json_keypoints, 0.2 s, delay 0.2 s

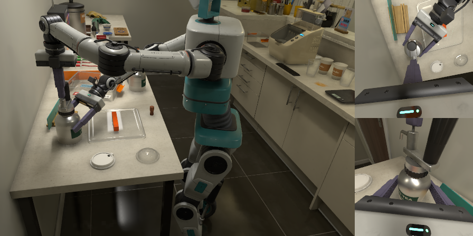R 598 193 874, 43 78 -45, 88 -48 0, 99. L 589 218 1025, 1 0 -100, -97 -26 -1, 0. Base. Camera 73 1150 1521, 6 -86 -50, -99 -11 7
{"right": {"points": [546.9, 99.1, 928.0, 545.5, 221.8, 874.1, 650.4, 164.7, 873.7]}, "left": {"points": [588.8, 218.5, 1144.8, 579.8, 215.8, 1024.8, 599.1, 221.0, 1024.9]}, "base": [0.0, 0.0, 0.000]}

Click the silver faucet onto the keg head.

{"right": {"points": [547.6, 99.3, 928.4, 550.4, 219.4, 874.1, 646.6, 167.3, 873.9]}, "left": {"points": [589.9, 218.9, 1151.3, 560.7, 210.7, 1031.4, 618.6, 226.4, 1031.2]}, "base": [-0.1, 0.1, 0.000]}
